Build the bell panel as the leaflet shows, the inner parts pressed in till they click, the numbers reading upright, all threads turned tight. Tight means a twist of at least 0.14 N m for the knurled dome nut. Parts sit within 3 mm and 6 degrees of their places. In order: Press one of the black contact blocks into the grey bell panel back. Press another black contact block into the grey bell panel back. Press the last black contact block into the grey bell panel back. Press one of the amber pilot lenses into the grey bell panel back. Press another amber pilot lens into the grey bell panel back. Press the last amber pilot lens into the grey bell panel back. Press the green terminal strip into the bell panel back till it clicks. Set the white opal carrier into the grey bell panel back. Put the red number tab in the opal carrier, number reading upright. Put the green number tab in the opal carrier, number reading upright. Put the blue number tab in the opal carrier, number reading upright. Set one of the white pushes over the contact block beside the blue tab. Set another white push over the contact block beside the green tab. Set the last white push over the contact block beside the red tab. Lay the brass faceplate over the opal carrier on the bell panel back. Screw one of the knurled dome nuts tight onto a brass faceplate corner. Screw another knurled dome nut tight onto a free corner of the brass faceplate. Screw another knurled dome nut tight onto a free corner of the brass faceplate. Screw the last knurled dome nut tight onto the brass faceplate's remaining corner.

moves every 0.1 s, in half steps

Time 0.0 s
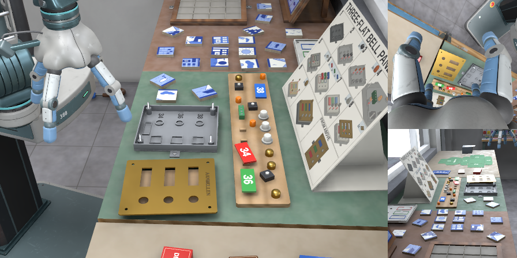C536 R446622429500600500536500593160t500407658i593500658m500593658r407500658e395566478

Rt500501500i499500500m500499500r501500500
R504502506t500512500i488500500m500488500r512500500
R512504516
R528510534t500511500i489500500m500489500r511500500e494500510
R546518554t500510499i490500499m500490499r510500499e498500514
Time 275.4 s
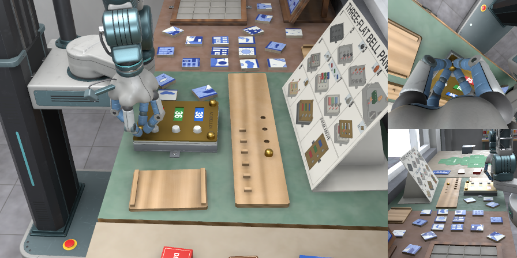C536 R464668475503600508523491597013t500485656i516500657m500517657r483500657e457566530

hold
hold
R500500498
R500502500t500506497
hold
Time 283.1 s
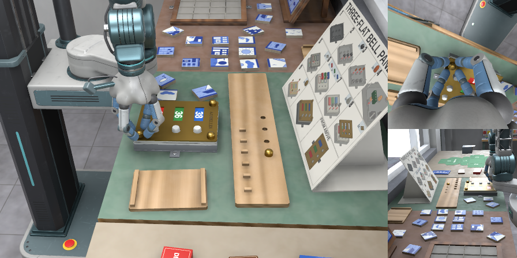C536 R464671475500600500536500593024t500478657i522500657m500522657r478500658e458566535

R500502500500430500500
R500500500500474500500
hold
R500500500
Rt500504500i496500500m500496500r505500500
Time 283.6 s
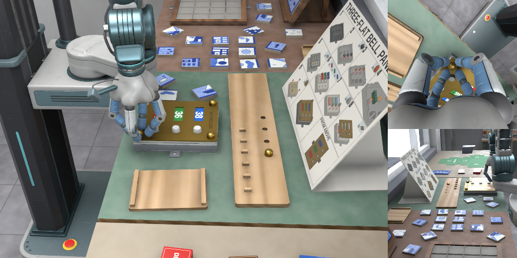C536 R464671475500600500515500599024t500478657i522500657m500522657r478500658e458566535

R500502500
R500502500500502500500t500504500i496500500m500496500r505500500
R500502500500512500500t500505500i496500500m500496500r505500500
R500500500500528500500i498500500m500501500r501500500
R500500500500564500500t500501499i497500499m500497499r504500498
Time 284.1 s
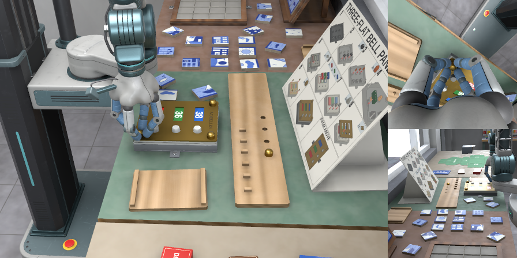C536 R464671475500600500531500595016t500484658i518500658m500519658r483500658e459566535

R500502500500598500500t500503497i492500496m500492496r509500495
R500502502500616500500t500506496i488500494m500487494r513500493
R500502500500620500500i488500494
R500500500502620500500
R500500500502618500500
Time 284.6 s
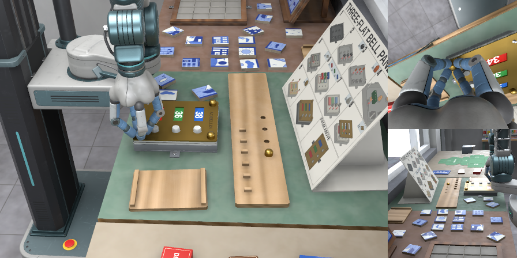C536 R464671475500600500598500519013t500484656i517500657m500517657r484500657e461566535

R500502500500618500500
R502500500500618500500
R502500500500620500500
R502502500500620500500
R502502500500618500500
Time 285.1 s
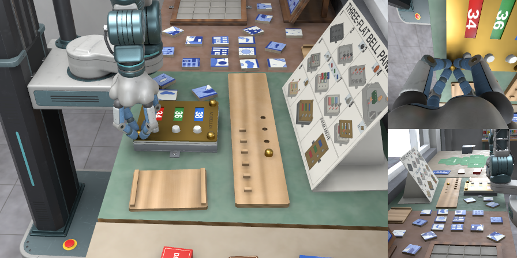C536 R464671475500600500561500421013t500484656i517500657m500516657r484500657e462566535

R502502500500618500500
R502502498500620500500
R502502498500620500500
R502502498500618500500
R500502498500618500500
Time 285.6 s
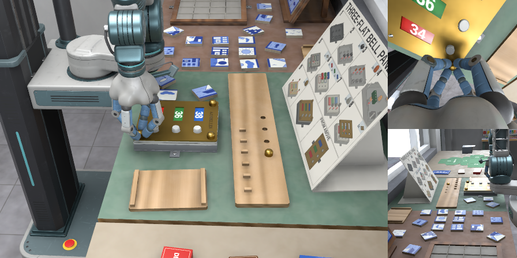C536 R464671475500600500457500410013t500484656i517500657m500516657r484500657e463566535

R500502498500618500500
R500502498500620500500
R500502498498620500500
R500502498498620500500
R500502498500618500500
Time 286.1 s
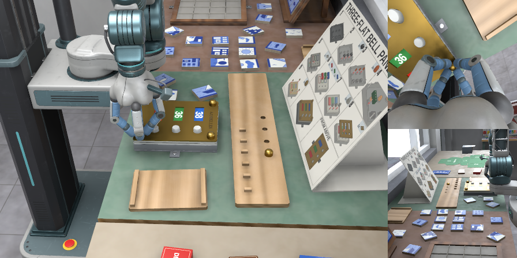C536 R464671475500600500400500498013t500484656i517500657m500516657r484500657e464567535

R500502498500618500500
R500502498500620500500
R500502498500620500500
R500502498500620500500
R500502500500612500500
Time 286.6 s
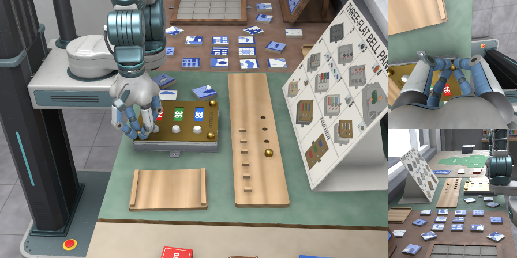C536 R464671475500600500453500588013t500484656i517500657m500517657r484500657e464567535

R500502500500570500500
hold
R500502500500504502500
hold
R498502500500498500500
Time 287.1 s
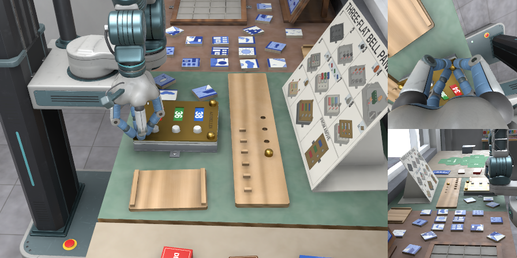C536 R464671475500600500473500596013t500484656i517500657m500516657r484500657e464567535

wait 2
R500500500t500503499i491500496m500492496r509500496
R500498500500498500500t500501500i497500499m500497499r503500499
R500498500500488500500t500499500i501500500m500501500r499500500
R498498500500470500500t500497500i503500500m500503500r497500500
R498498500500434500500i503500500m500503500r497500500
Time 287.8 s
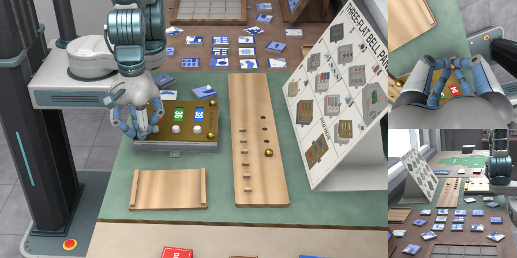C536 R464671475500600500462500593016t500483657i518500657m500518657r482500658e464567536

R500498500500402500500
R500500500500386500500i501500500
R500500500500380500500t500499500i501500500m500501500r498500500
R500500500500380500500t500498500i501500500m500501500r498500500
R500500500500382500500t500498501m500501500r498500500
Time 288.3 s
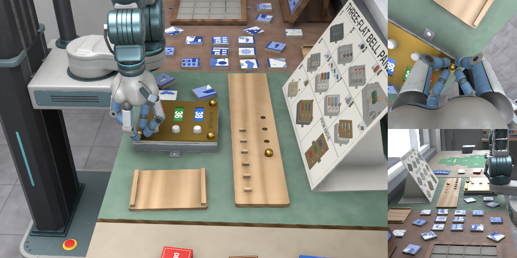C536 R464671475500600500401500517021t500480657i521500657m500521657r480500658e464567536

R500500500500382500500t500498501i501500500m500501500
R500500500500380500500
R500500500500380500500m500501500
R500500498500382500500
R500500500500382500500
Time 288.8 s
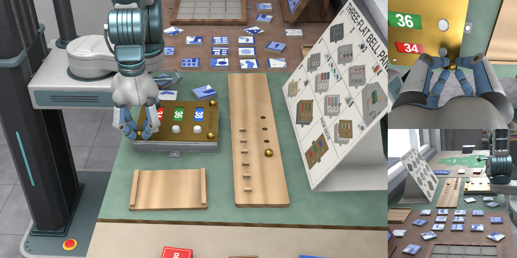C536 R464671475500600500440500420024t500479658i522500657m500522657r478500658e463566535

R500500500500380500500
R500500500500380500500
R500500500502382500500
R500500500502382500500
R500500500500380500500e502500500
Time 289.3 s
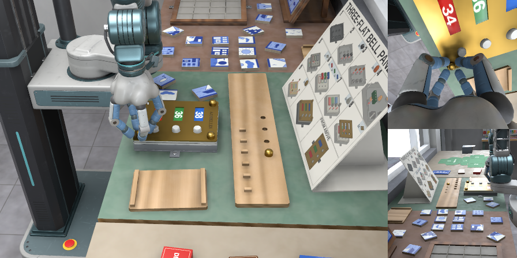C536 R464671475500600500545500411024t500479658i522500657m500522657r478500658e462566535

R500500500500380500500
R500500500500382500500
R498500500500382500500
R500500500500382500500
R502500500500380500500
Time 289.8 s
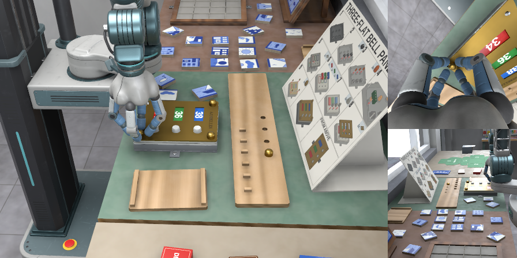C536 R464671475500600500600500500024t500479658i522500657m500522657r478500658e461566535

R500500500500380500500
R500498500500382500500
R500500500500382500500
R500502500500382500500
R500502500500388498500
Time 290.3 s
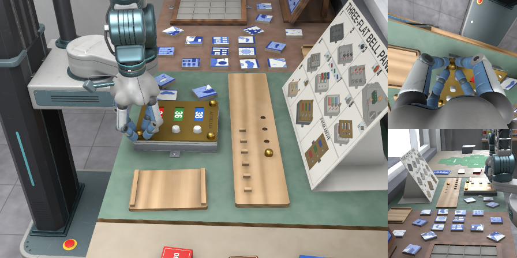C536 R464671475499600500545500589024t500479658i522500657m500522657r478500658e459566535

R500502500500430498500
R500500500500474500500
hold
hold
Rt500505500i495500500m500496500r505500500
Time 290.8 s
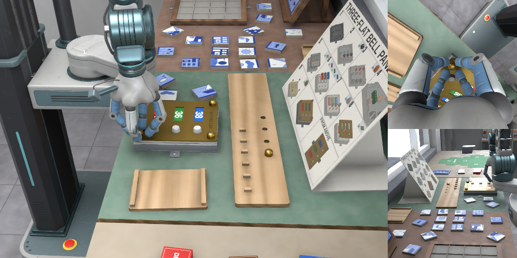C536 R464671475500600500515500599024t500479658i522500657m500522657r478500658e458566534

R498500498498504500500
R500500500498512500500t500505500m500496500r505500500
R500500500500528500500t500505500i495500500m500495500r506500500
R500500500500564500500t500502499i498500499m500498499r503500499
R500502500500600500500t500504497i493500496m500494497r507500496
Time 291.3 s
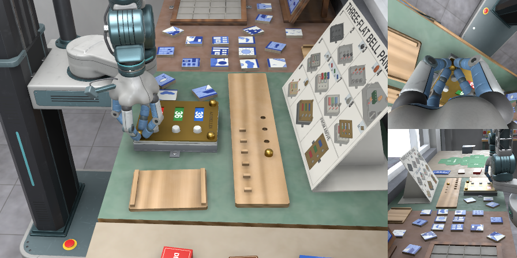C536 R464671475500600500539500592016t500484658i518500658m500518658r483500659e458566535

R500502500500616500500t500506496i489500494m500489494r511500493
R500500500500618500500t500508496i487500493m500489494r512500493
R500500500500618500500i488500494
R500500500500620500500r510500495
R502500500500620500500
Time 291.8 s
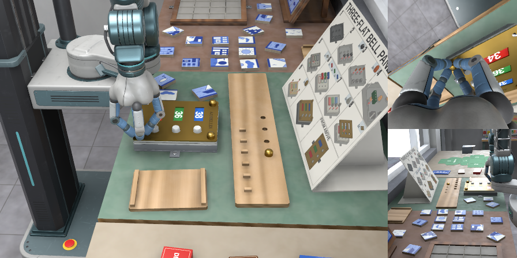C536 R464671475500600500600500508013t500485657i517500657m500517656r485500657e461566535

R502500500500618500500
R502500500500618500500
R502502498500618500500
R500502498500618500500
R500500498500620500500
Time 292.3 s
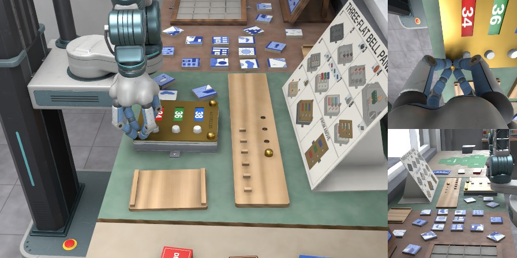C536 R464671475499600500553501415013t500485657i516500657m500516656r485500657e462566535

R502502498500620500500
R502502498500618500500
R500500498500618500500
R500502498498620500500
R500502498498620500500
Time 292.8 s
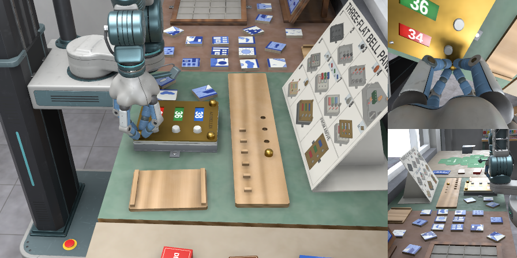C536 R464671475500600501447500415013t500485657i516500657m500516656r485500657e463566535

R500502498500618500500
R500502498500618500500
R500502498500620500500m501492496
R500502498500620500500
R498502498500618500500
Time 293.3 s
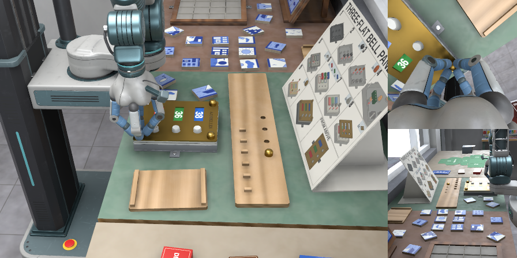C536 R464671475500600501400500509013t500485657i516500657m500516656r485500657e464567535

R498502498500618500500
R498502498500620500500
R500500500500620502500
R500500500500612502500
R498502500500570500500
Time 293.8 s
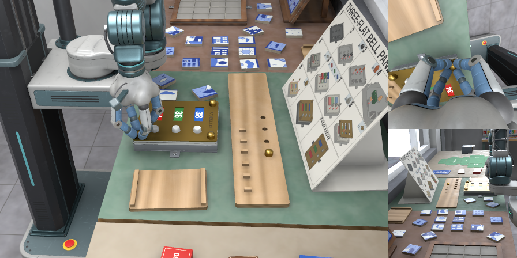C536 R464671475500600500461500592013t500485657i516500657m500517656r485500657e464567535

R498502500500526500500t500503498i494499497m501496498r505499497
hold
hold
R500500500t500503499i495499498m501497499r505499498
R500498500500498500500t500501500i498500500m500499500r502500500
R500498500500488500500t500499500i501500500m500501500r499500500
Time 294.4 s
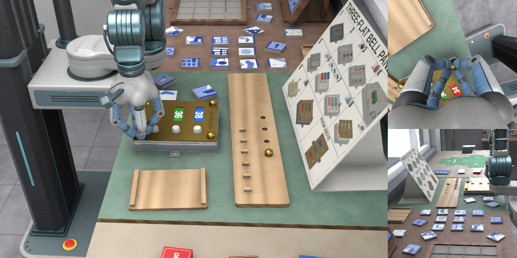C536 R464671475500600500471500596014t500484657i516500657m500517657r484500657e464567535

R500496500500470500500t500497500i503500500m500503500r497500500
R500498500500434500500t500496500i503500500m500503500r497500500
R500500500500402500500t500497500i503500500r497500500
R500500500500386500500t500497500r497500500
R500498500500382500500i502500500
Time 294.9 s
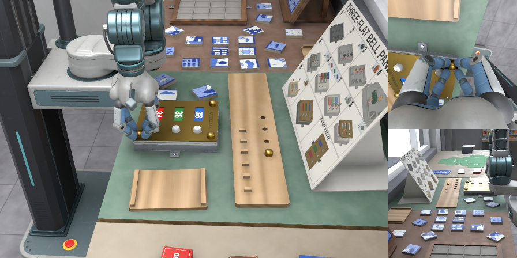C536 R464671475500600500418500557021t500480657i520500657m500520657r480500657e464567535

R500500500500380500500i502500500m500501500
R500500500500380498500t500499501m500501501
R500500500500382498500
R500500500500382500500
R500500498500382500500
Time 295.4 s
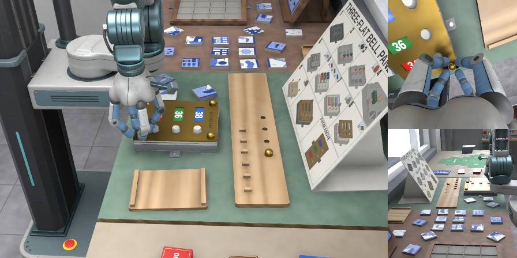C536 R464671475500600500412500453024t500478658i522500657m500522658r479500657e463566535

R500500500500382500500
R500500500500380500500
R500500500500380500500
R500500500500382500500e504502500
R500500500500382500500
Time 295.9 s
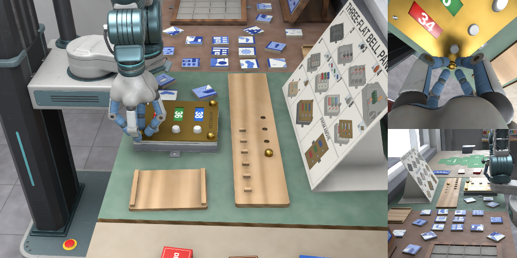C536 R464671475500600500503500400024t500478658i522500657m500522658r479500657e463566535

R500500502500382500500
R498500498500382500500
R500500500500380500500
R502500500500380500500
R500500500500382500500
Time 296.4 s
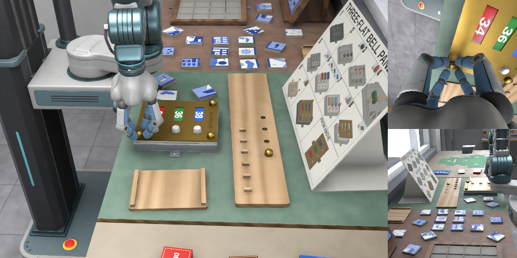C536 R464671475500600500591500458024t500478658i522500657m500522658r479500657e462566535

R500500500500382500500
R500498500500382500500
R500500500500382500500
R500500500500382500500
R500500500498380500500
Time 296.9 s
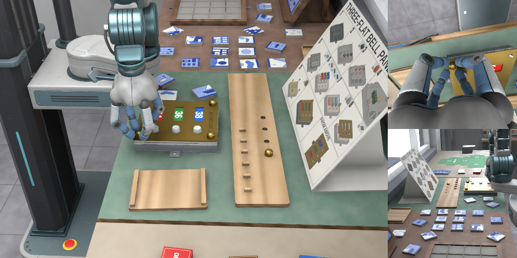C536 R464671475500600500579500561024t500478658i522500657m500522658r479500657e460566535

R500502502500380500500
R500502500500390500500
R500502500500432500500
R500500500500474500500
hold
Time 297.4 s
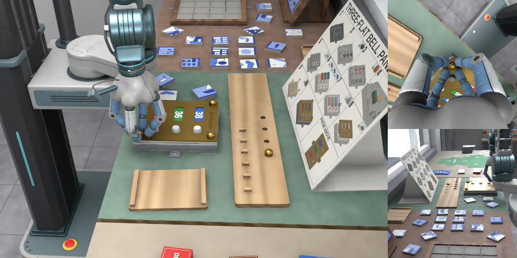C536 R464671475500600500516500599024t500478658i522500657m500522658r479500657e458566535

hold
R500502500t500505500i496500501m500494500r504500501
R500502500500504500500
R500502500500512500500t500506500i495500500r504500500
R500500500500528500500i494500500m500499500r506500500
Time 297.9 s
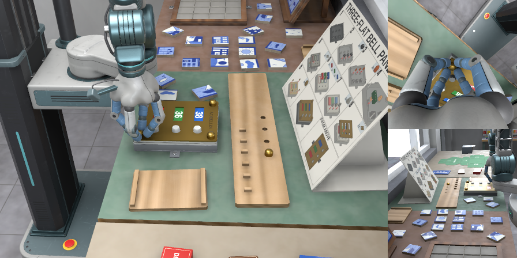C536 R464671475500600500522500598017t500483658i519500658m500518658r482500658e458566534

R500500500500564500500t500502499i498500499m500497499r502500499
R500502500500600500500t500504497i494500497m500492496r506500497
R500502500500616500500t500507496i489500494m500487494r509500495
R500500500500618500500t500508496i486500493m500485493r512500494
R500500500500618500500m500486493
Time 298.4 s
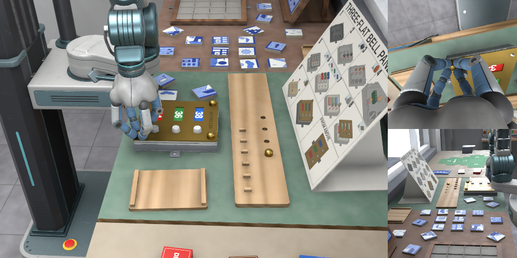C536 R464671475500600500592500540013t500484657i516500657m500516658r484500657e460566535

R500500500500620500500i488500494
R500500498500620500500
R500500498500620500500
R500500498500618500500
R500500498500618500500
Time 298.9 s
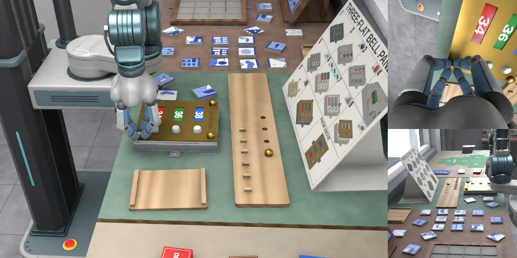C536 R464671475500600500577500436013t500484657i516500657m500516658r484500657e462566535

R500500498500620500500
R500500498500620500500
R500500498500618500500
R500500498500618500500
R500500498500620500500
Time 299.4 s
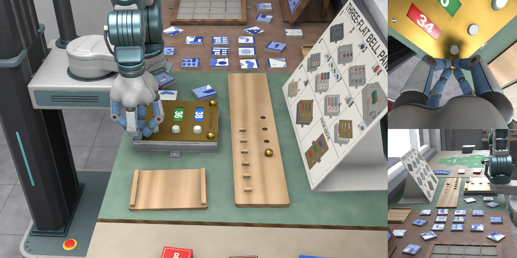C536 R464671475500600500477500403013t500484657i516500657m500516657r484500657e463566535

R500500498500620500500
R500500498500620500500
R500500498500618500500
R500500498500618500500
R500500498500620500500
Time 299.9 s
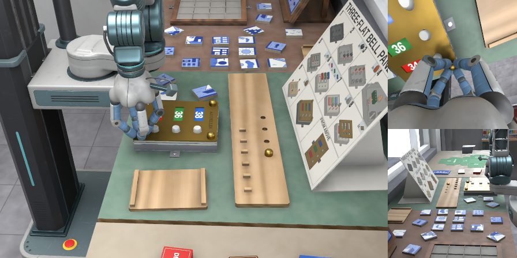C536 R464671475500600501403501477013t500484657i516500657m500516657r484500657e464567535

R500500498500620500500
R500500498500618502500
R500500498500618502500
R500500498498620500500
R500500500498620500500
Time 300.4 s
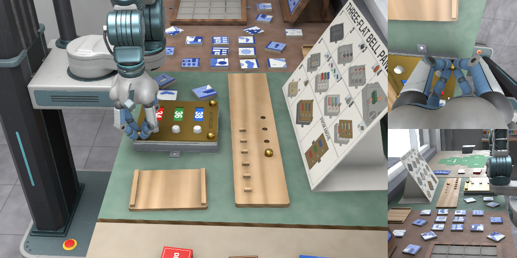C536 R464671475501600500435500576013t500485657i516500657m500516657r484500657e464567535

R500500500500612500500
R500500498500570500500
R500500498500526500500
hold
hold
Rt500505498i491500496m500490495r508500496
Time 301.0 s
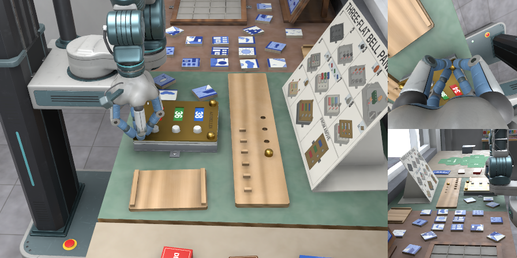C536 R464671475501600500473500596013t500485657i516500657m500516658r484500657e464567535

R500498500500496500500t500502500i497500499m500497499r503500499
R500496500500486500500t500499500i501500500m500501500r499500500
R500496500500470500500t500497500i503500500m500503500r497500500
R500498500500434500500t500496500i504500500m500504500r496500500
R500500500500400500500t500496500
